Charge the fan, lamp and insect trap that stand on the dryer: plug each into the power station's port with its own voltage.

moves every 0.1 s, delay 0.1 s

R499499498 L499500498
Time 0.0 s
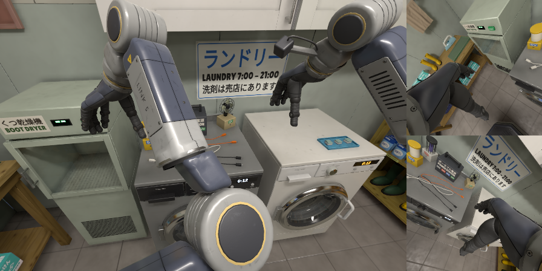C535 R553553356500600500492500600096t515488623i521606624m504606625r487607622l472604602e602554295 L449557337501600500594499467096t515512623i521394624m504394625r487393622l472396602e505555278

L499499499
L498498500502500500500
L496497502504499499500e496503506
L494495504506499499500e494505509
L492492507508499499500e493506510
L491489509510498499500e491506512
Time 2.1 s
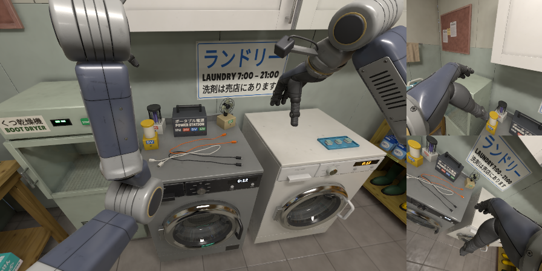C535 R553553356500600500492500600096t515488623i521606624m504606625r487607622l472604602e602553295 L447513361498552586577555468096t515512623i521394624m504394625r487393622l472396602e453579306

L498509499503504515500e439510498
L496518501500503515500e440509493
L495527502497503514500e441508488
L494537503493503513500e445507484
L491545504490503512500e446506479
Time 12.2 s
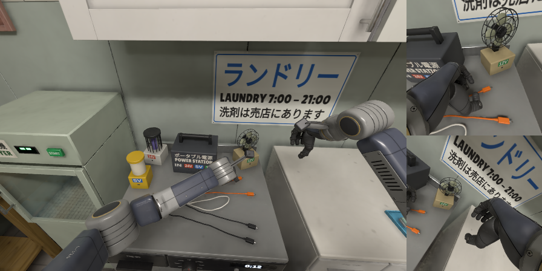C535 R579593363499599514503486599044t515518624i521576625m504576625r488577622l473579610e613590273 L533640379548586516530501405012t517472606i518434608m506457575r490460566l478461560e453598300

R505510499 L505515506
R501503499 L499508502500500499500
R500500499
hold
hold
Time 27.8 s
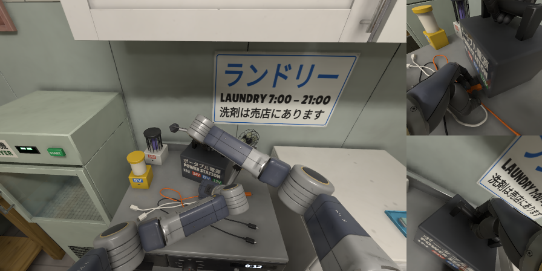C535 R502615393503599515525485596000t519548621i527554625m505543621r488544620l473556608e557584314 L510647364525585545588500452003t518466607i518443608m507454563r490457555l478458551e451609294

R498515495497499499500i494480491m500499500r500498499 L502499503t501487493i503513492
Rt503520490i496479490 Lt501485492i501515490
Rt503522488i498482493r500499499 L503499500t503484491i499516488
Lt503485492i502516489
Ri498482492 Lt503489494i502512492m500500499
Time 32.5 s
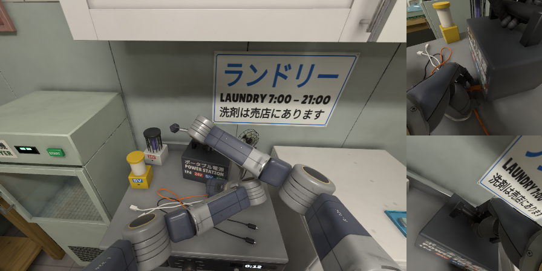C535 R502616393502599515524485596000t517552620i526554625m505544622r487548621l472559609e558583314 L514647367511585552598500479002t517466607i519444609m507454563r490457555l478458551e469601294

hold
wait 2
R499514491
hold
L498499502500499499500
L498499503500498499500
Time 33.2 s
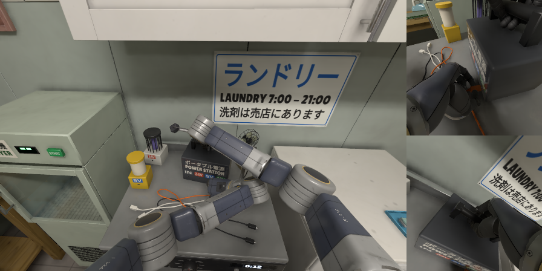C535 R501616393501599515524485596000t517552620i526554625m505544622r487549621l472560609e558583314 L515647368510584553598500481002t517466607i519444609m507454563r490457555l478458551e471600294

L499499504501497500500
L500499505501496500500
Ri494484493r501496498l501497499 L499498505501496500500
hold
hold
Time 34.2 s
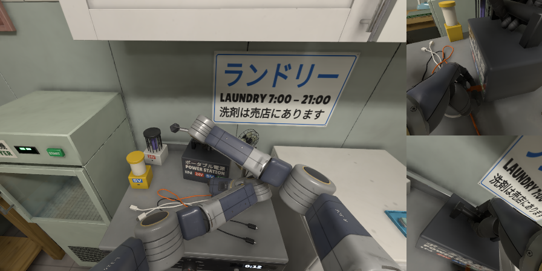C535 R501616393501599515524485596000t516553619i525555625m505545622r487550622l472562609e558583314 L515647369508584554599500486002t517466607i519444609m507454563r490457555l478458551e476597293

R499514490 L498498504501498499500
L498498504501498499500
hold
L497498504
hold
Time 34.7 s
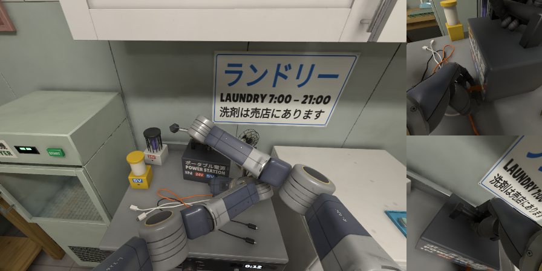C535 R501616393501599515523485596000t516553619i526555625m505545623r487551622l472564610e558583314 L516647369507584554599499489003t517466607i518444609m507454563r490457555l478458551e478596293

hold
R502510493t502512494i495488496m500497499r501496498l500497499 L497499501t504487494i502512493
R504506495498503498500t500503499i499497500m500499500r500499500l500499500 L498500500t501497499i500503499
R503501496499503498500t500499500i500501500m500501500r500501500l500501500 L498499500500500500500t499501500i498499500
R501497496500501499500t500498500i502502500m500503500r500502500l500503500 L498499500t499503500i495497500
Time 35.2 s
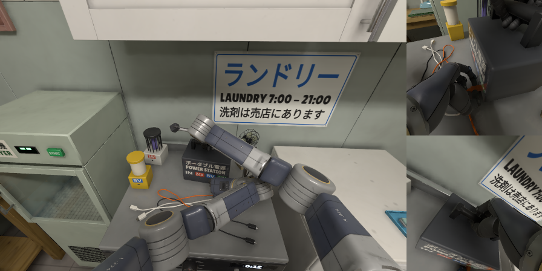C535 R502616393502599515524485596000t516552620i525556626m505545623r487552623l472564610e558582314 L516647369507584554599499489002t517467607i521444609m507454563r490457555l478458551e478596292

R499492496501500500500t500497500i501503499m500504500r500504500l500503500 Lt500504501i499496500
R498488496501500501500t499493501i500504499m500509501r500508500l500503500 Lt501506500i499492500m500500501r500501501l500500501
R498490497t498477503i498513499m500517501r500516499l501511499 Lt501507501i499492499m500501505r500502504l500502504
R498495497t498466503i496520500m500530502r501520499l500514499 Lt501502499m500501506r500503505l500501503
R499499497500500499500t499469502i497520500m500526499r501516498l501515499 Lm500500506r500501506l501501504
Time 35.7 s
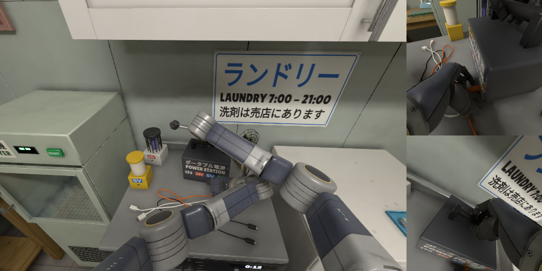C535 R501612393500599515523485596012t516537622i525566625m505561624r487566622l472573610e558581314 L516647369507584554599499489014t517474607i518435608m507455566r490459558l478459553e478596292

Rt500486501i497507500m500516499r501509499l500505500 Lt500498499m500500505
R500502499t500499500i498499500m499501500r500502500l500498500 Lm500501505r500500502l501502503
R500501499500500500500m499495501 Lt500499500r500500502l501502503
Rl500497500 Lr500500502
Lm500500501r500500502l500500502
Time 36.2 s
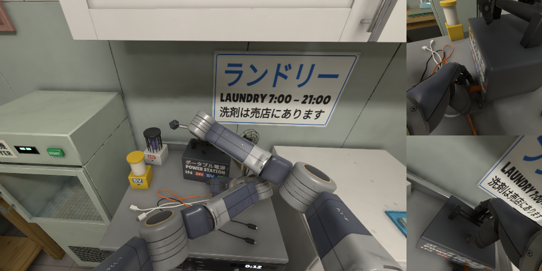C535 R501613393501599515523485596045t515517624i521577625m504578625r487577621l472580609e558582314 L516647370507584554599499489013t517473606i517434608m507456573r490460563l479461558e478596293

Lr500500502
R499500499
L499499498
hold
L499500498
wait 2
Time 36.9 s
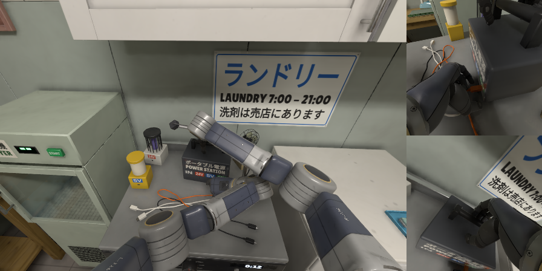C535 R501613393501599515523485596044t515517624i521577625m504576625r487577622l472579609e558582314 L516647369507584554599499489012t517472606i517434608m507456574r490460566l479461559e478596293

hold
R500496502t500490500i500509500m500509500r500509500l500509500 L499493496
R500492504t500484500i500516500m500516500r500515500l501513499 L498487494
R500483503r500514500 L498487495
R501474500t500492500 L498489495
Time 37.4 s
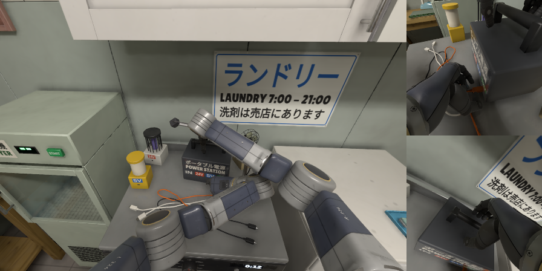C535 R501609394501599515523485596071t515504624i521590625m504590625r487590622l473591608e557580315 L516643368507584554599499489012t517472606i517434608m507456574r490460566l479461559e476596293

R506468498500498500500l499503499e504484503 L500486491500504500500
R512467497499495499500l499502499e510483502 L501485486501508500500
R519471497498492499500e518488499 L505491486501513500500
R523477496498490499500e522491498 L509499489501517501500
R525482496498489499500e522495497 L512503492501519501500
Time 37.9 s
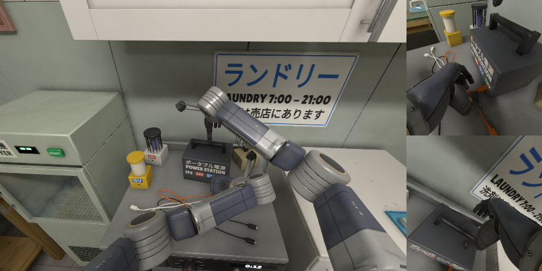C535 R509594394501599513512487598076t515501624i521592625m504592625r487593622l472594607e565573315 L518639362516583553596500471012t517472606i517434608m507456574r490460566l479461559e467601295

R524486497498489498500l500499501e521498495 L514503494500519500500
R522490497498489498500 L515503494500519500500e486504501
R520493498498490498500l501500500 L515502493500519501500e487502502
R518496498498490498500l500501500 L516501493500519501500
R517497498499490498500 L517500494500519500500
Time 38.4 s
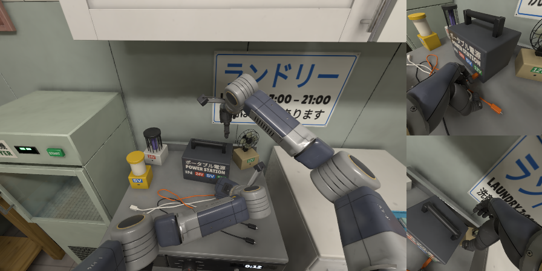C535 R521589393502600510492491599076t515501624i521592625m504592625r487593622l473594608e575572312 L528640359532584544579501439012t517472606i517434608m507456574r490460566l479461559e459604295

R517498498499490498500 L516499495499519500500
R516500498499491498500 L516500496499519501500
R515501498500491498500 L516500497500519500500
R515501498500490498500 L515500497500519500500
R515502498500490497500 L514500498500519500500e490496504
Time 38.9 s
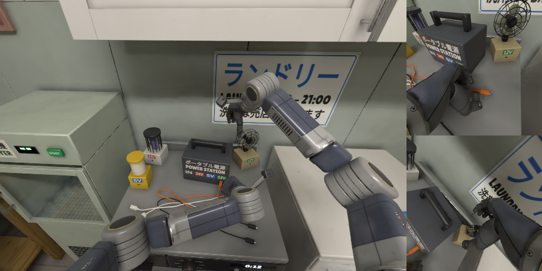C535 R531589392504599509473492596076t515501624i521592625m504592625r487593622l472593608e582574309 L537641357545585529553501415012t517472606i517434608m507456574r490460566l479461559e454605295

R515502499500491497500 L513500500500519500500
R514503499500491498500 L511500502500519500500
R514503498500490498500 L509500503499519500500
R514503498500490497500 L507500505499519500500
R516504498501490497500 L505501507500519500500
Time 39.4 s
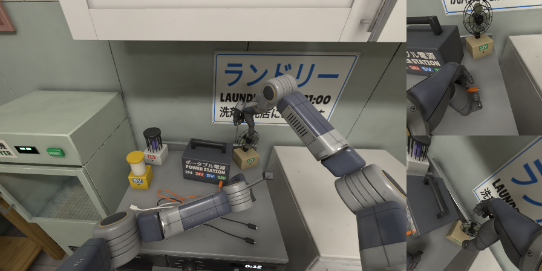C535 R539591392507599510456494590076t515501624i521592625m504592625r487593622l472593608e586576306 L544641358551585510519500402012t517472606i517434608m507456574r490460566l479461559e449603297

R518505498501488497500 L503506508500517500500
R519505498501487497500e509502494 L502510507500515499500
R515504498501490498500e507500496 L500511505500510499500
R510502498501493498500 L498510502500505500500
hold
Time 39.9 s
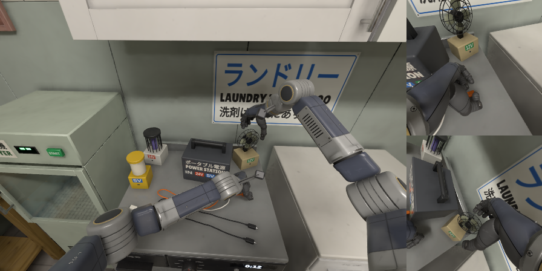C535 R548594392509599514439495579076t515501624i521592625m504592625r487593622l472593608e591578303 L545646361553585498496500400012t517472606i517434608m507456574r490460566l479461559e447602298

R500499498 L499501498
hold
hold
hold
hold
L497500499500498501500
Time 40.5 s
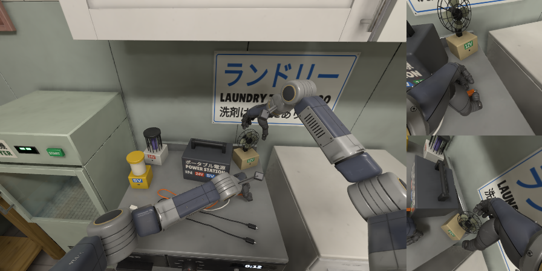C535 R548594392510599514439495579076t515501624i521592625m504592625r487593622l472593608e591578303 L545647361553585498496500400012t517472606i517434608m507456574r490460566l479461559e447603297

L493500499500495504500e502495503
L490501499500491507500
L488503500500490508500
L491508500500492506500
L494511500500495503500
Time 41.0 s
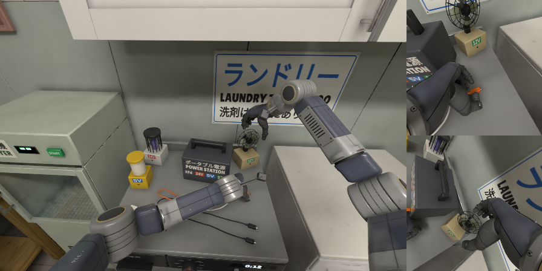C535 R548594392510599514439495579076t515501624i521592625m504592625r487593622l472593608e591578303 L541649362543590504510500400012t517472606i517434608m507456574r490460566l479461559e449601298

L497512499
L498509499500500501500
L499505499
hold
hold
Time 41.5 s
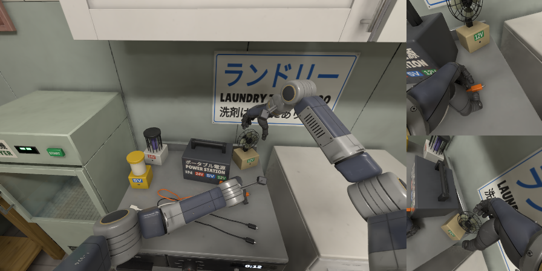C535 R548594392510599514439495579076t515501624i521592625m504592625r487593622l472593608e591578303 L540653362542591505511500401012t518472606i518434607m507456574r490460566l479461559e450602298

hold
Lt500495500i500505500
hold
hold
Li501504501
Li500504501
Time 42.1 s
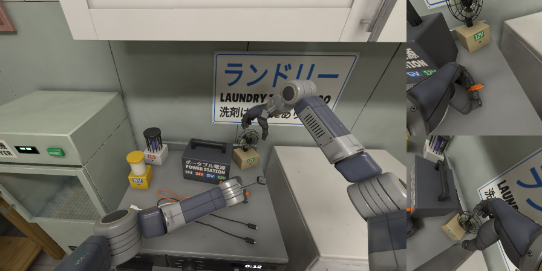C535 R548594392510599514439495579076t515501624i521592625m504592625r487593622l472593608e591578303 L540653362542591505511500401005t518467606i518439608m507456574r490460566l479461559e450602298

Lt499499501i500504501
Lt499497500i500505500
Li501505500
Lt500498499i500503498
Lt501491495i502509494m500500497r500500498l500499498
Lt502484491i503515490r500500497l501500497
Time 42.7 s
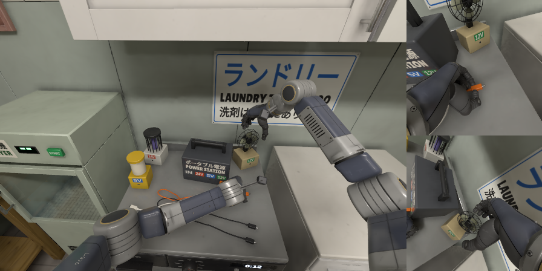C535 R548594392510599514439495579076t515501624i521592625m504592625r487593622l472593608e591578303 L540653362542591505511500401002t518466606i518443608m507456574r490460566l479461559e451602298

Lt502483491i503516490m500500497l501499497
Lt502482490i503517489m500500497r500500497l501499498
Lm500500497r500500497l500500498
L500501498m500500497l500500498
Lm500500497r500500497l500500498
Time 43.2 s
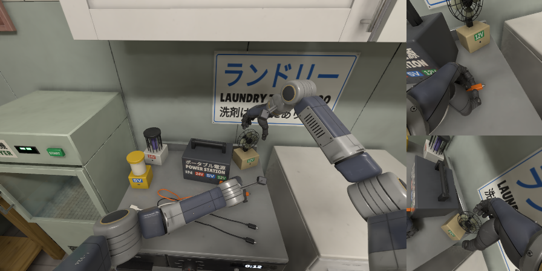C535 R548594392510599514439495579076t515501624i521592625m504592625r487593622l472593608e591578303 L540653362542591505511500401001t518465606i519443608m507456568r490460561l479460555e450602298

hold
Rt500496500i500504500m500504500r500504500l500504498 L500498497m500500497r500499497l500499498
R499500501 L500491497500499500500
R499499504 L501484491500496500500t501484491i502516490m500500497l500499498
R498498508 L503480481500491501500t501488494i501512493m500499498r499499498e506495502
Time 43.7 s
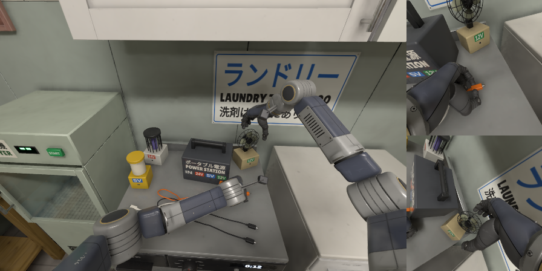C535 R548594393510599514439495579083t515498624i521596625m504596625r487596622l473594607e590577303 L540650360541591506514500401001t518465606i519443608m507456564r491459557l479459552e450602298

R497498509 L504482474500486502500t501492496i501508495m500499498e512496501
R498499509 L504488471500483502500t501490495i502510494l500499499e517498499
R499500509 L502494470500482501500t501488494i502512493r500498499
R498499509 L500496471500482501500t501486493i502513492
R498499509 L498497473500482501500t502485491i503515490r500499500
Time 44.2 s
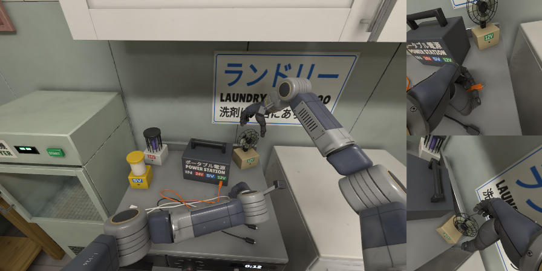C535 R548594400510599514439495579084t515497624i521596625m504596625r487596622l473594607e586575307 L541644345535592519546501411002t518465606i518443608m507455562r490457555l478458550e458602297

R497499509 L496498474500482501500t502483490i504517489
R498499508 L494499474500482502500t502482489i504517488
R498500508 L494500475500482502500
R499500509 L491503481501482502500e517500494
R498501511 L487507492501483502500
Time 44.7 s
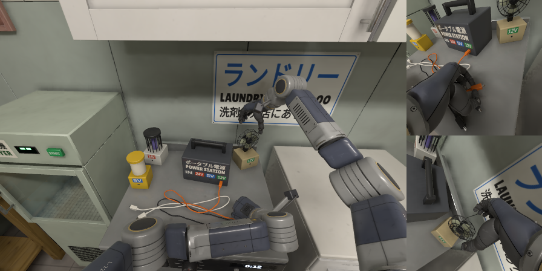C535 R547594405510599514439495579084t515497624i521596625m504596625r487596622l473594607e581572310 L538644334525592529570503429002t518465606i518443608m507455562r490457556l478458550e467604293

R498502510 L485507504500488502500t502484491i503516490
R498503506 L487505514500494501500t502488494i503512493r500500499
R499503504 L489502520500498500500t501492496i501509495
R498504503 L491500520
R499506501 L492500517
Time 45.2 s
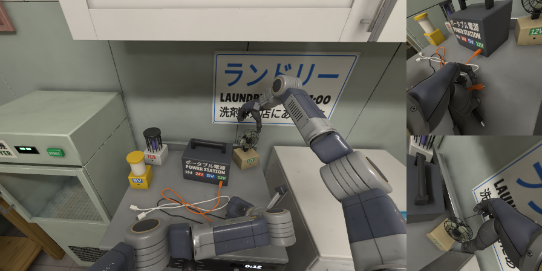C535 R547597409510599514439495579084t515497624i521596625m504596625r487596622l473594607e577571311 L532647343520593532578504438002t518466606i518443608m507455562r490457555l478458550e467604293

R499509500500500500500 L493499513i501508495
R500508499 L495499509
R499504499
hold
hold
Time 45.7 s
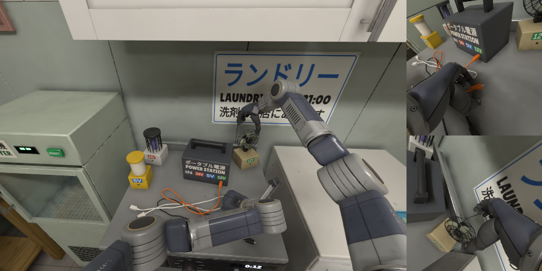C535 R547600409510599514439495579084t515497624i521596625m504596625r487596622l473594607e577572311 L530647346520593532578504438002t518466606i518443608m507455562r490457555l478458550e466603294

hold
hold
hold
R498498498
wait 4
R499505498
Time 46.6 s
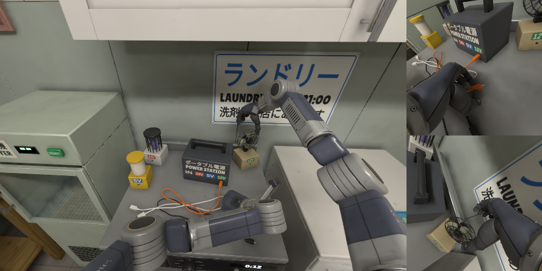C535 R547600409510599514439495579084t515497624i521596625m504596625r487596622l473594607e577572311 L530647346520593532578504438002t518466606i518443608m507455562r490457555l478458550e466603294

R499512497500499500500
R500518498
R500521498
R499523498
R498523498
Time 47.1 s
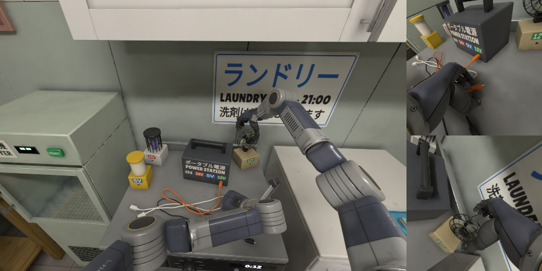C535 R547610409509599514438495578084t515497624i521596625m504596625r487596622l473594607e577578310 L530647346520593532578504438002t518466606i518443608m507455562r490457555l478458550e466603294

R498519498e499507500
R499513499
R500506499
R499502498
hold
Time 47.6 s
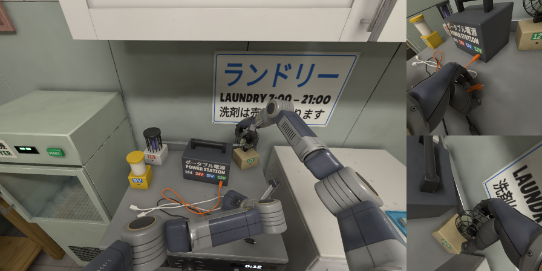C535 R547616409509599514438495578084t515497624i521596625m504596625r487596622l473594607e577581309 L530647346520593532578504438002t518466606i518443608m507455562r490457555l478458550e466603294

hold
Rt500506500i500494500m500495500r500496500l499495502
Ri500493500m500494500r500495500l499494502
Rt500506500i500493500r500495500l499494501
Rt500506500i500493500m500495500r500495500l500497500
Rt500506500i500494500m500495500r500495500l500500499
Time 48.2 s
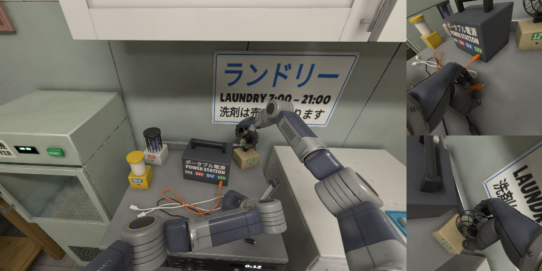C535 R547616409509599514438495578071t515503624i521589625m504590625r487591622l473584611e577581309 L530647346520593532578504438002t518466606i518443608m507455562r490457555l478458550e466603294

Rt500506500i500494500m500495500r500495500l499502498
Rt500506500i500494500m500495500r500495500l499503498
Rt500505500i500494500m500495500r500495500
Rt500505500i500495500m500495500r500495500l500497499
Rt500505500i500495500m500495500r500495500l500495500
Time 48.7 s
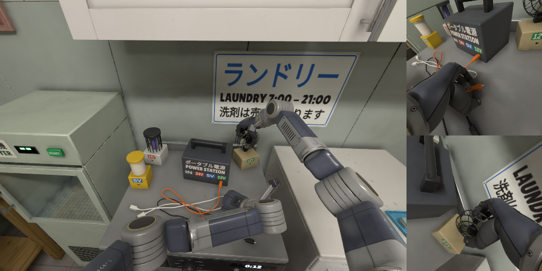C535 R547616409509599514438495578053t515512624i521579625m504582625r487583622l473585609e577581309 L530647346520593532578504438002t518466606i518443608m507455562r490457555l478458550e466603294

Ri500495500m500495500r500495500l500494500
Rt500504500i500496500m500495500r500495500l500494500
Rt500504500i500496500m500495500r500495500l500494500
Rt500504500i500496500m500496500r500495500l500494500
Rt500504500i500496500m500501500r500495500l500495500
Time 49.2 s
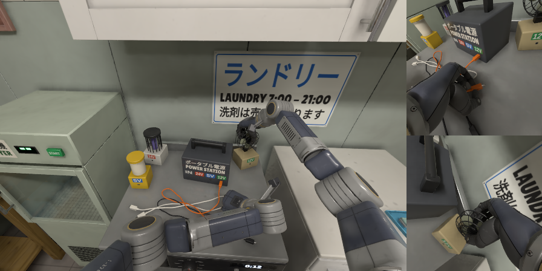C535 R547616409509599514438495578040t515518624i521572625m504575625r487576622l473575609e577581309 L530647346520593532578504438002t518466606i518443608m507455562r490457555l478458550e466603294

Rt500503500i500496500m500501500r500495500l500495500
Rt500504500i500496500r500495500l500495500
Rt500499500i500496500r500495500l500495500
Ri500496500r500499500l500495500
Ri500496500l500495500
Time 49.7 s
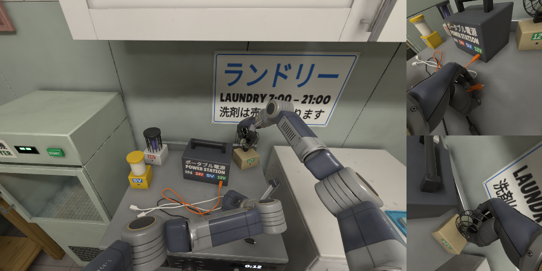C535 R547616409509599514438495578036t515520624i521566625m504576625r487569622l473567609e577581309 L530647346520593532578504438002t518466606i518443608m507455562r490457555l478458550e466603294

Ri500498500l500495500
Rt501512498i500496499m500497500r500498499l500503500
Rt501521496i499492497m500495499r500497499
Rt501516497i499493498m500496499
Rt501517496i499491497m500497499
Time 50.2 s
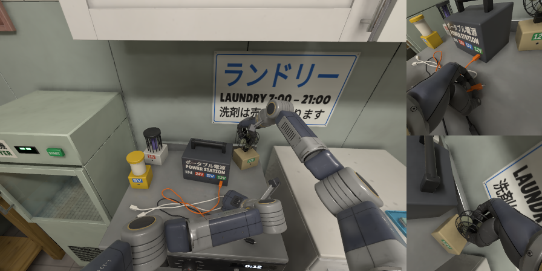C535 R547616409509599514438495578032t516523624i521564625m504574625r487569621l473567609e577581309 L530647346520593532578504438002t518466606i518443608m507455562r490457555l478458550e466603294

Rt501520495i500489497m501495499r501496499
Rt501522494i500488496
Rt501524493i500486495m501493498l500498500
Rt501525493i499485495m500492498
R499497498
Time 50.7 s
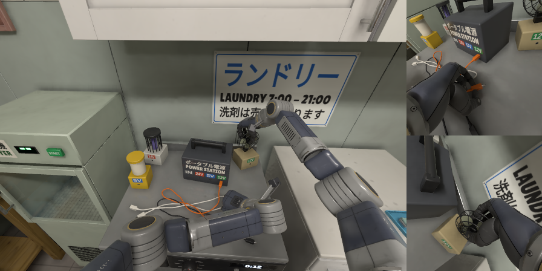C535 R547616409509599514438495578031t516523624i521564625m504574625r488569621l472567609e577581309 L530647346520593532578504438002t518466606i518443608m507455562r490457555l478458550e466603294

R499492498t501526492
R499485499t501527491i500485495
R498475499t502531490i500483495m500492498r500495499
R498468497t502533488i499482494m500491498
R499465497501501500500
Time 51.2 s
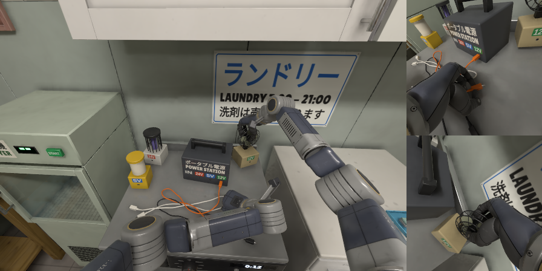C535 R547610409509599513438495578030t516523624i521564625m504573625r488569622l473566609e577577310 L530647346520593532578504438002t518466606i518443608m507455562r490457555l478458550e466603293

R501467496500503499500
R504477493500508498500m501491497r501494499
R505487488500514498500e512497495
R506496484499518498500e515500493
R505499482499518498500
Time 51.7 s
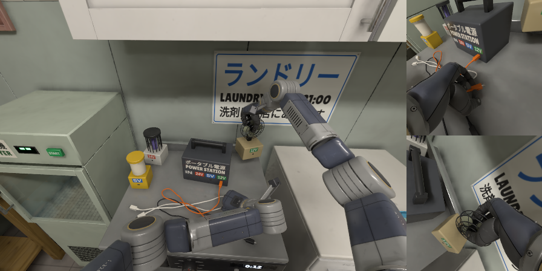C535 R549599406513598512451496587030t516524624i520564625m504573625r488569622l473566609e583573308 L530647346520593532578504438002t518466606i518443608m507455562r490457555l478458550e466603293

R503501480499518499500
R500501478499519500500
R498502476499519500500t500532488r500494498
R497502474499518500500
R497503473500518500500
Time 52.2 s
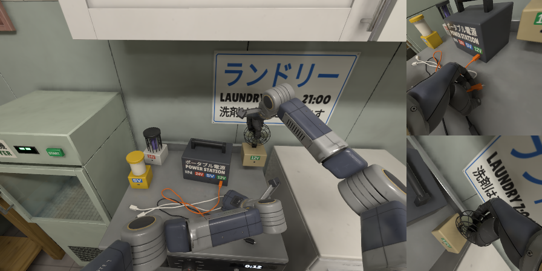C535 R550600395517598505483498599030t516524624i520564625m504573625r487569622l473566609e588577305 L530647346520593532578504438002t518466606i518443608m507455562r490457555l478458550e466603294

R496503472500518500500
R495504472500518501500e502503498
R495504471500519501500e502502498
R495504470500519500500
R495506470501518500500
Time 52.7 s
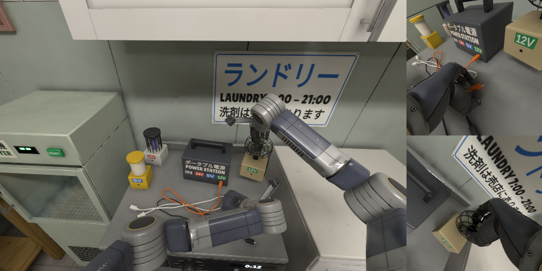C535 R549604380516599500518497598030t516524624i520564625m504573625r487569622l473566609e590580303 L530647346520593532578504438002t518466606i518443608m507455562r490457555l478458550e466603294

R494508472501517500500
R495509475501515499500
R496511482500510499500
R497513490500505500500
R498513496
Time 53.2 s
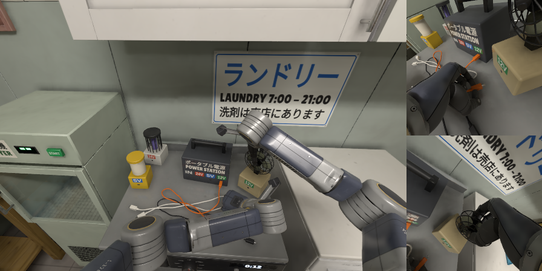C535 R547610368516599498542495590030t516524624i520564625m504573625r487569622l473566609e589586302 L530647346520593532578504438002t518466606i518443608m507455562r490457555l478458550e466603294

R499511498
R500510499499500499500t499532488i500482493e500502499
R499508499e501501499
R499503499e500501500
Re500501500
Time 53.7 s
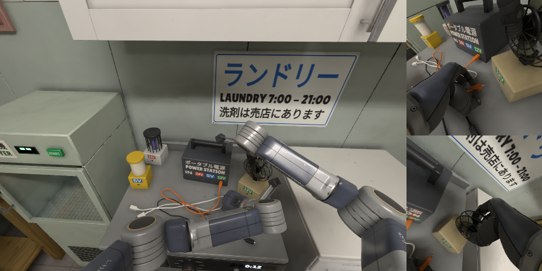C535 R547616367516599497543495590030t515524624i520563625m504573625r487569622l473566609e589588301 L530647346520593532578504438002t518466606i518443608m507455562r490457555l478458550e466603294

hold
hold
hold
hold
R498502498 L502499501
R499505497 L505499503
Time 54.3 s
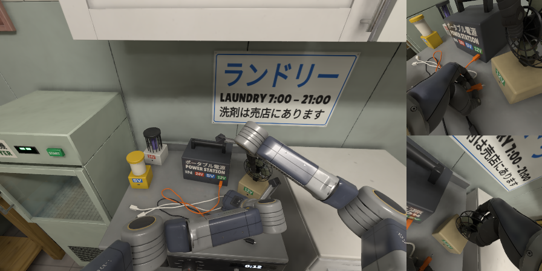C535 R547616368517599497543495590030t514524624i520563625m504573625r487570622l473566609e589588301 L531647347520593532578504438002t518466606i518443608m507455562r490457555l478458550e466603294

R499508497499500500500 L508499504501500499500
R499511497 L509499505
R499514497498500500500 L508499506
R499517497497500501500t505533488i500484494r501495499 L506500505e507493501
L503501503
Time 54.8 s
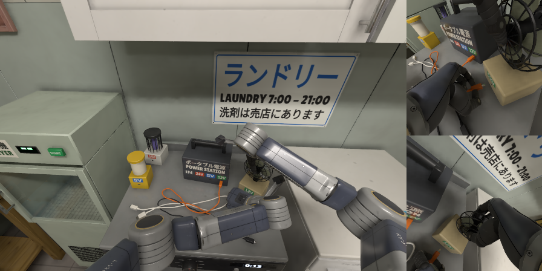C535 R547617368516599497543496590030t512523624i520563624m504573624r487570622l473566609e589589302 L535647351521592533578504438002t518466606i518443608m507455562r490457555l478458550e472601295

R499516497 L501500502
hold
hold
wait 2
L501500501
L501500502
